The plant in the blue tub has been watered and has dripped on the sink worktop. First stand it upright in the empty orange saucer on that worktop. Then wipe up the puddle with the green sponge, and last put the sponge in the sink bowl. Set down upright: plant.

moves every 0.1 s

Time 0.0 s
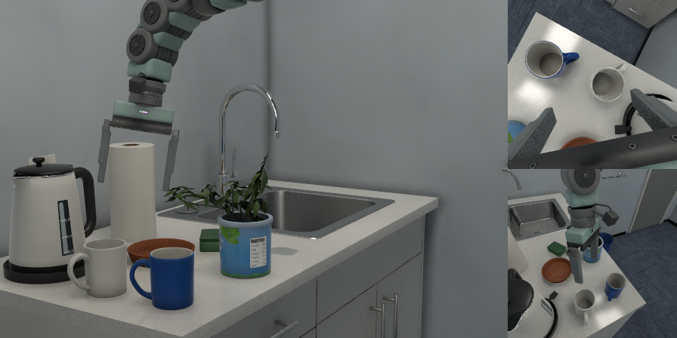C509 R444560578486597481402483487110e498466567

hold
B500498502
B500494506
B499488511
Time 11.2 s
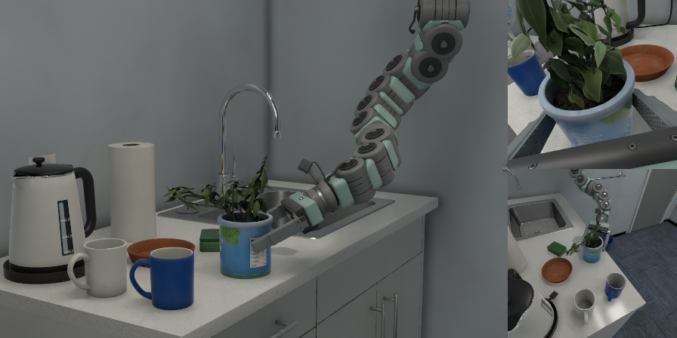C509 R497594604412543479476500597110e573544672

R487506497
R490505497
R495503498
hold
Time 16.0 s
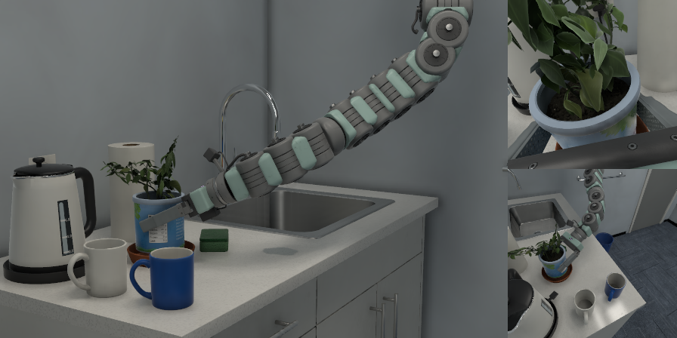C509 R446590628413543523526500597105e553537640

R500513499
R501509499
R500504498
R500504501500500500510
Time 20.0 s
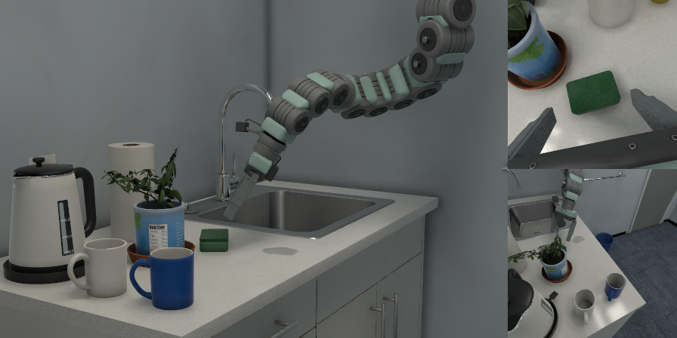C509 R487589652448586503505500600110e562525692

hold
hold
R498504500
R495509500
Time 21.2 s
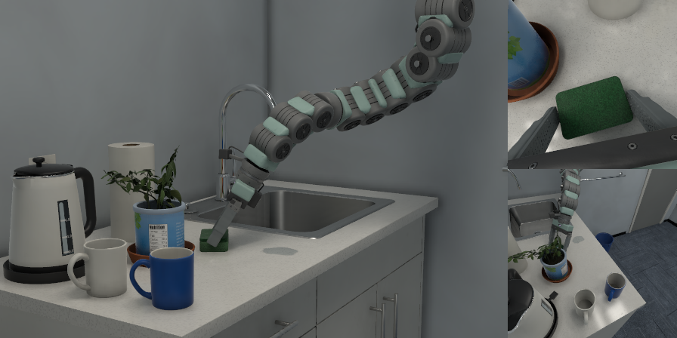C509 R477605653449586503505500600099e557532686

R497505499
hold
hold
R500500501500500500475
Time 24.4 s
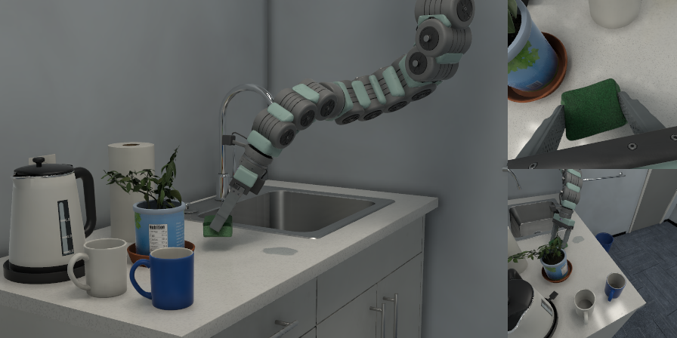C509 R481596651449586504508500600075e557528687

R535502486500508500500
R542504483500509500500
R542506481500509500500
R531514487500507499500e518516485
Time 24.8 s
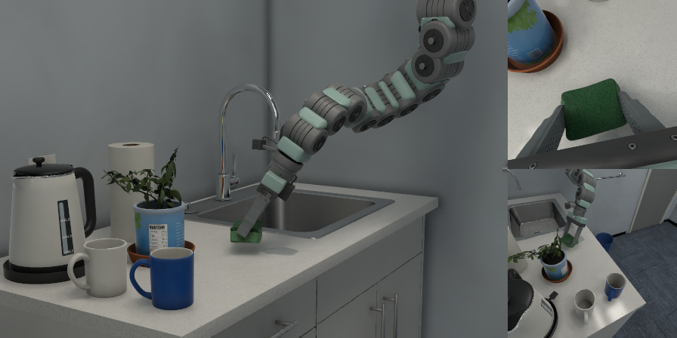C509 R498599643449585510520500598075e565533682

R518521493500504499500e512516489
R510521497
R511516496
R518509495
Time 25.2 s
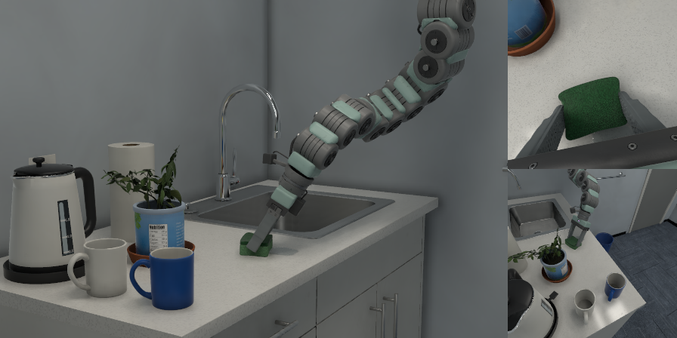C509 R503606642449585512522500597076e570538679

R526504494
R530503494
R530503494
R529502494
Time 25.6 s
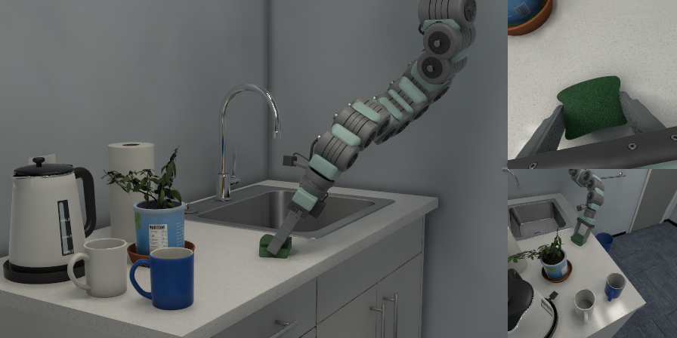C509 R515606639449585512522500597076e576539680

R530501494
R530502495
R528502499
R521502508
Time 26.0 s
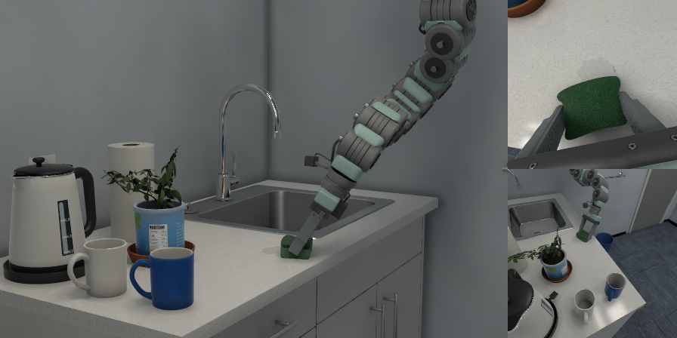C509 R526606638449585511522500597076e582540680

R512502517
R498502521
R486502519
R477501514
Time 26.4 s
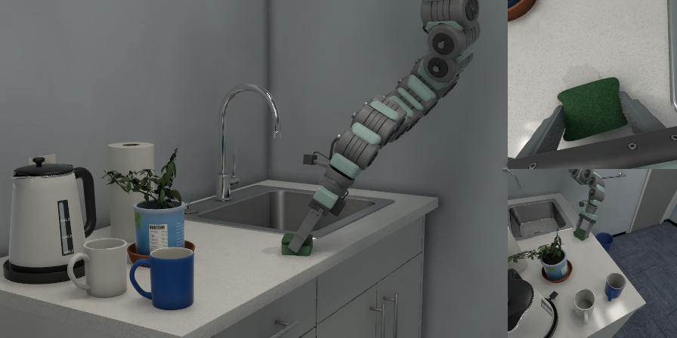C509 R524607645450586511522500597076e584539686

R473501510
R471501508e488500499
R471501508
R471501508
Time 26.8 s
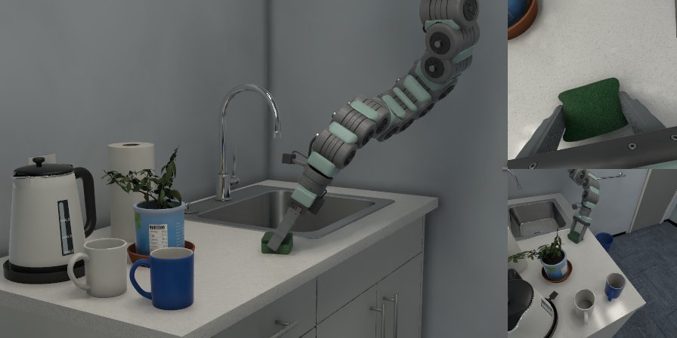C509 R512607648450586512523500597076e578539686

R471500508
R474493507
R476485507
R482475505
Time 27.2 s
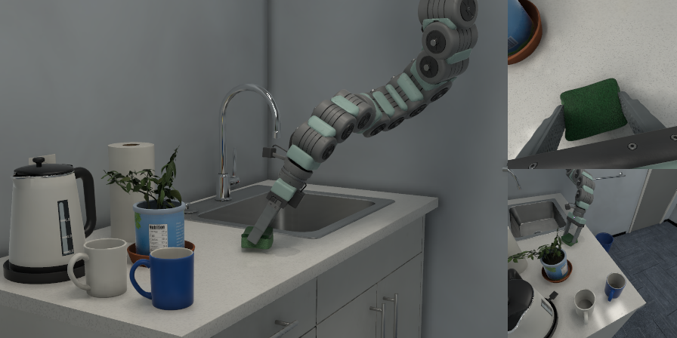C509 R501602650450586512522500597075e571536686

R489469503
R494473502
R495481500
R497491501
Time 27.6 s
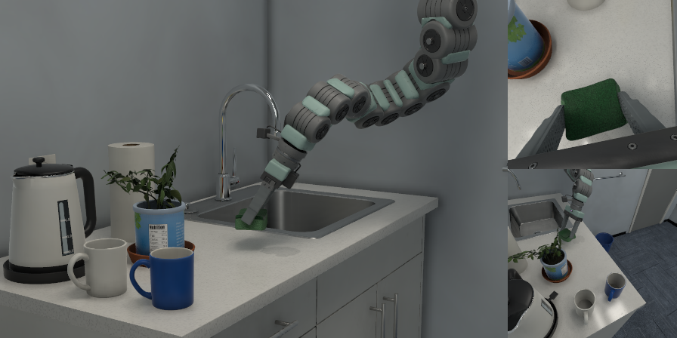C509 R499592651450586511522500597075e568531687

hold
hold
hold
R501500506500502500500
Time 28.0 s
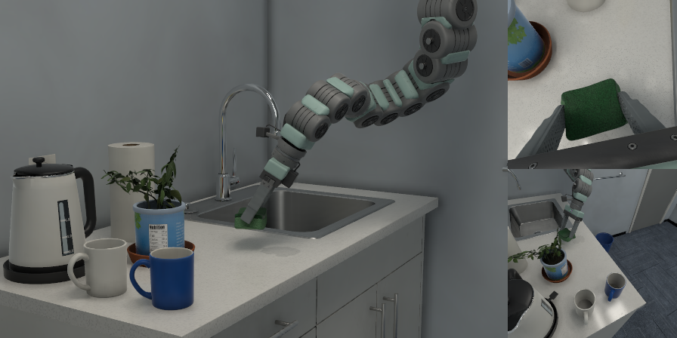C509 R499592651450586512523500597075e568530687

R502500514500503500500
R504500528500505500500
R505499539500507500500
R506499548500508500500
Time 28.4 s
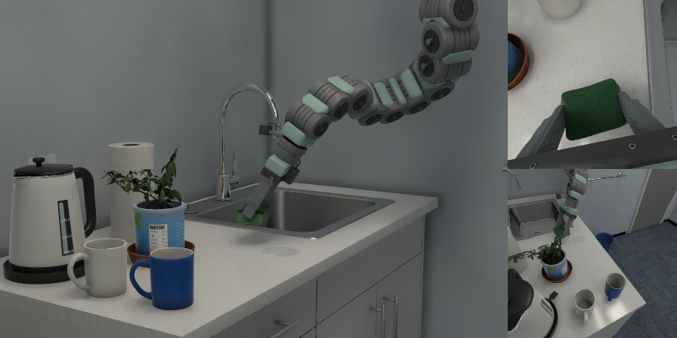C509 R500591665451586516531500595075e572530693

R506499553500509500500e520498525
R507499556500510499500e521498524
R507499556500510499500
R507499556500510500500
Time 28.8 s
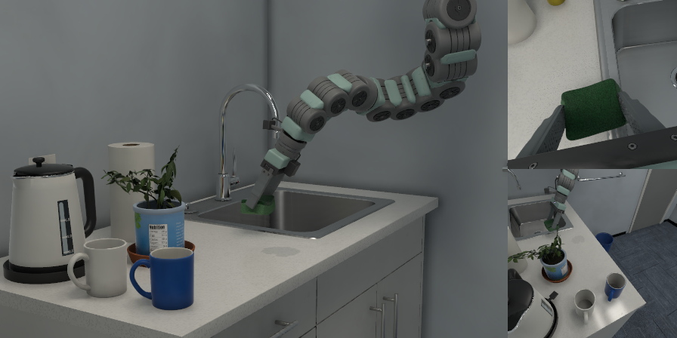C509 R503591689455586522544500590075e580528704

R508499555500510500500
R508499555500510500500
R507499555500510499500e515501515
R507503554500509499500e514508510
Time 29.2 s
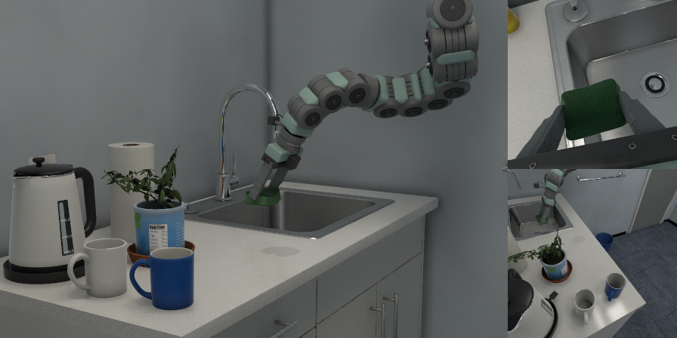C509 R507591712459587528557500582075e587527712

R506508552500509500500e511507510
R505520545501508500500
R502532534501506500500
R500541521
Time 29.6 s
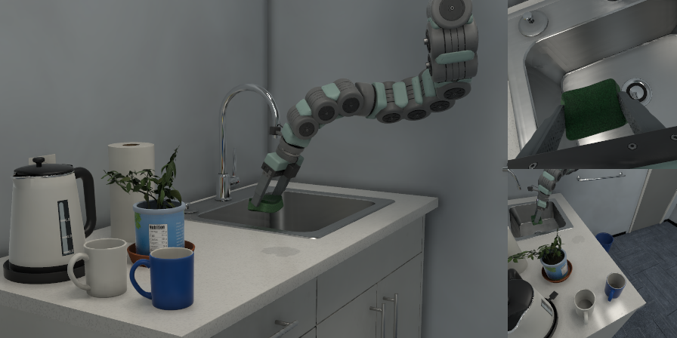C509 R509602730463587532565500576075e590530716

R498545510500501501500
R497547503
R497548501e494527487
R496548500e493527485
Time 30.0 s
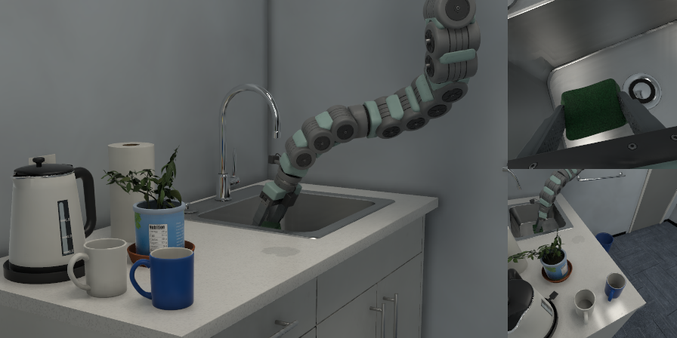C509 R508622733463587532566500575075e588540713

R497548500e491525485
R496545501e488522484
R495542501
R495534502
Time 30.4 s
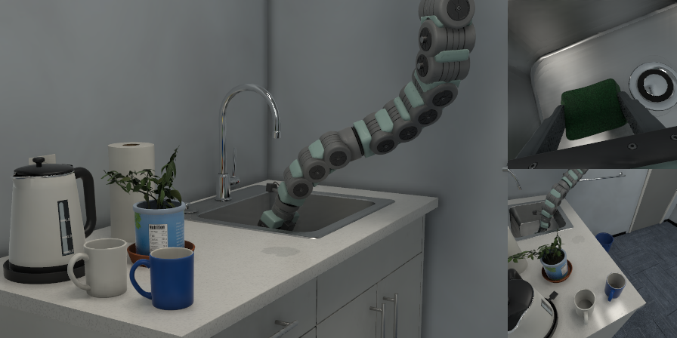C509 R506641734463587532566500575075e583549707

R494524503500500500531
R493516503
R494510502
R499506502501500500500
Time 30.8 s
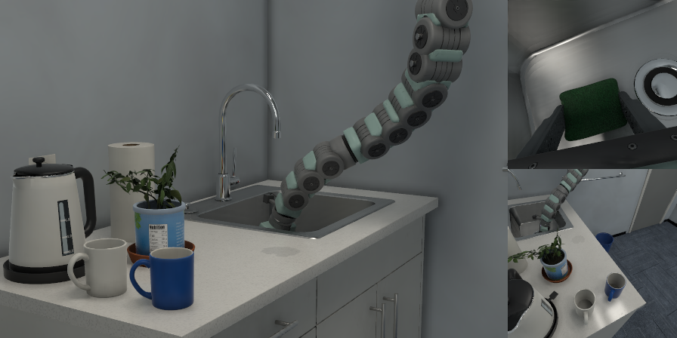C509 R504648736463587532566500575075e577552704

hold
hold
hold
hold
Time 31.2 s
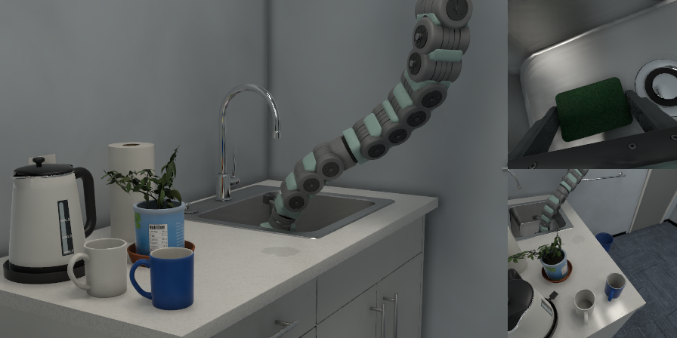C509 R504648736463587532566500575099e576552703

hold
hold
hold
R502495498
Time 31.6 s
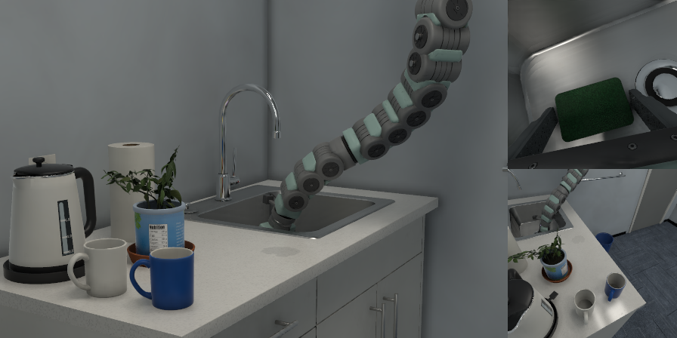C509 R504648735463587532566500575106e576552703

R505488496
R508478494
R511469493
R510460493
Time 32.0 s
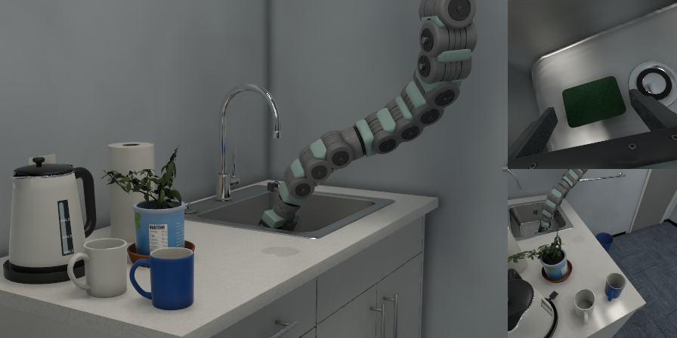C509 R507636732463587533566500575106e583549707

R507455493e518481514
R505451496e514478513
R504448497e510474513
R504452499e507474512
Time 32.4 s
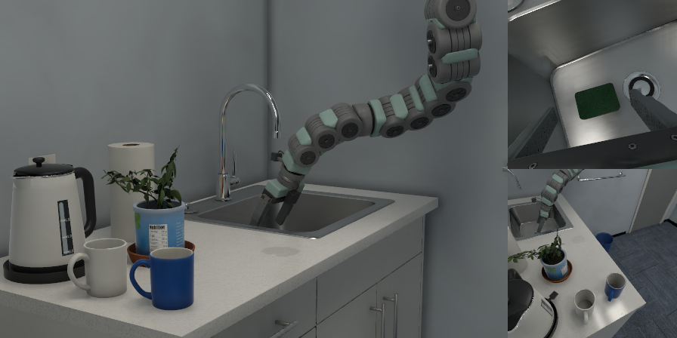C509 R509615730462587533566500576106e590539713

R504458499e504478510
R502469500
R502482500
R501492501
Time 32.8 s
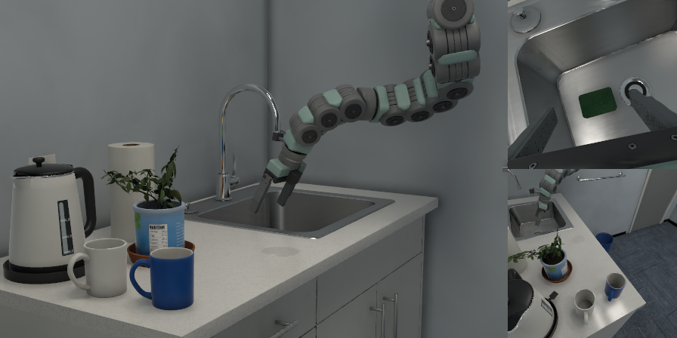C509 R510603730463587533566500576106e592532716

hold
hold
hold
hold
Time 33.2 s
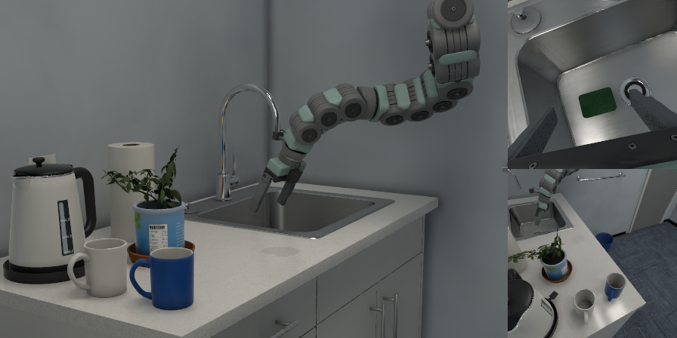C509 R510603730463587532566500575106e592532716

hold
hold
hold
hold
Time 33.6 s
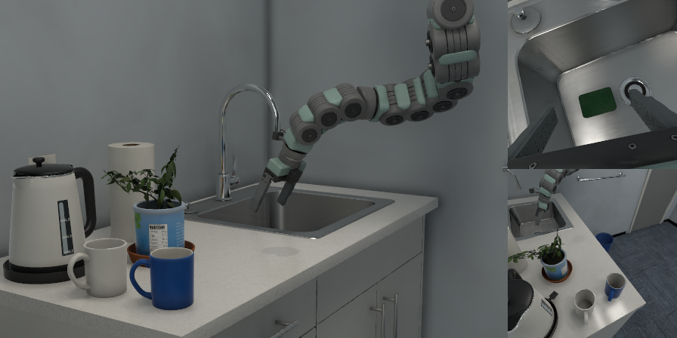C509 R510603730463587532566500575106e592532716

hold
hold
hold
hold
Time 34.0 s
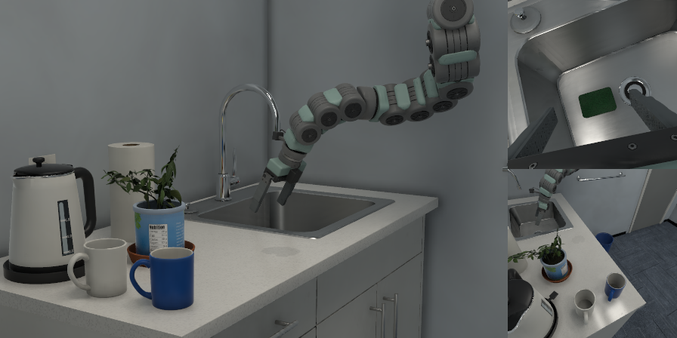C509 R510603730463587532566500575106e592532716

hold
hold
hold
hold
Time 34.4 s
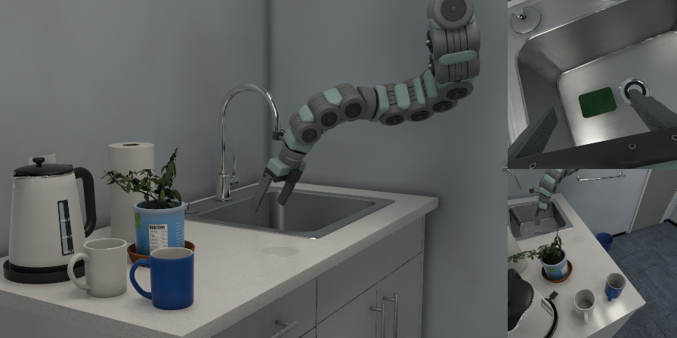C509 R510603730463587532566500575106e592532716

done
